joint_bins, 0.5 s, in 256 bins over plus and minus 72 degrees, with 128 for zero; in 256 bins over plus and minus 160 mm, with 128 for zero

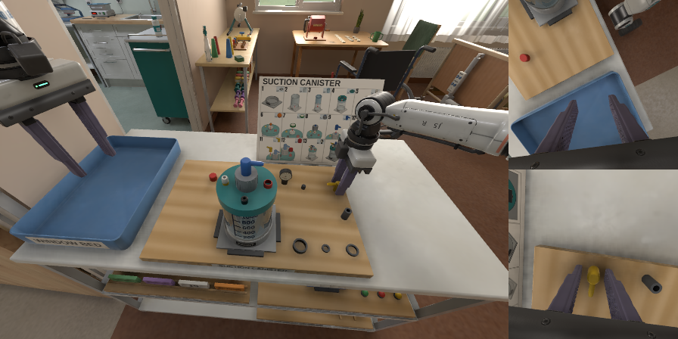R joints 92 36 -104 75 -85 78 -51, 555 -242 44, 0 0 -100, -100 2 0, 40. L joints 116 64 -95 102 105 -105 -71, 424 341 247, 0 0 -100, -94 35 0, 55. Torso joints 334. Base. Head 3 45. Camera 151 4 506, 71 3 -71, 5 -100 0

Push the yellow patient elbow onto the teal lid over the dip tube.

128 128 128 128 128 128 128 4 128 128 128 128 128 128 128 109 128 128 128 128 128 128
